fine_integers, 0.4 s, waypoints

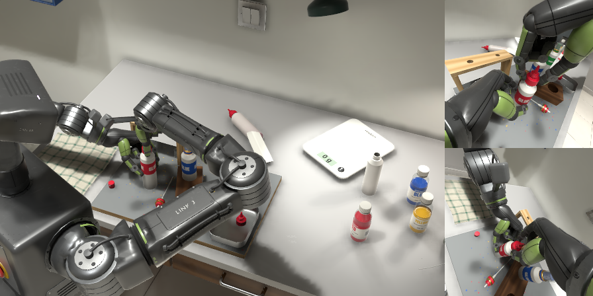R 402 85 151, 0 -1 -100, 54 84 -1, 10, tips 16 29 124, 16 63 125, 7 44 64, -9 41 57, -21 41 52. L 403 90 75, -7 -76 -64, -100 10 0, 19, tips 15 -23 124, 15 -69 125, 7 -45 63, -10 -43 56, -22 -42 51. Base. Camera -291 -846 1187, 53 51 -67, 69 -72 0
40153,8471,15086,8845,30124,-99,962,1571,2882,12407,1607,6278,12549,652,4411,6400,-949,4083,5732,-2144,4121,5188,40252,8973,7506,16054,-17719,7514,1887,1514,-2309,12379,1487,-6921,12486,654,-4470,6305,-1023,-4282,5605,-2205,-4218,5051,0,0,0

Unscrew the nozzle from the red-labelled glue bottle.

40142,8493,15204,-1758,31385,-77,0,1706,4483,11939,1821,4678,12033,652,4512,6222,-1050,4175,5642,-2127,4170,5133,40268,8970,7475,16053,-17720,7507,367,1576,-4197,11886,1722,-5109,11994,655,-4477,6305,-1058,-4228,5568,-2166,-4222,5034,-1,-3,0
